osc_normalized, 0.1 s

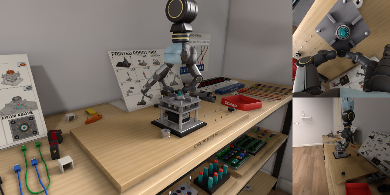R 539 274 122, 0 0 -100, 63 78 0, 25, tips 0 -25 158, 30 125 157, 0 23 160, -30 125 157. Camera 74 726 293, 80 -53 -29, -55 -83 -1

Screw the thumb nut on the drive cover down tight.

[0.002, -0.001, 0.012, 0.000, 0.000, 0.000, 0.67, 0.000, 0.000, 0.000, 0.000, 0.000, 0.000, 0.000, 0.000, 0.000, 0.000, 0.000, 0.000]
